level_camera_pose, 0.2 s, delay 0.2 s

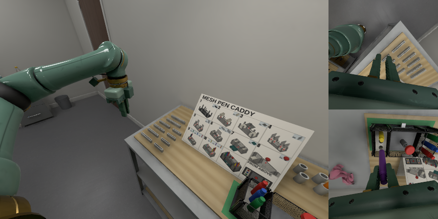R 443 303 17, 10 98 19, -88 0 48, 16. L -163 267 376, 0 100 0, 22 0 98, 13. Base. Camera 546, 0 56 83, 100 0 0
R611576254510598519412500548016 L459567344500600500522500598013 B500500500

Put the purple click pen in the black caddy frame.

R610577253510598518412500548000
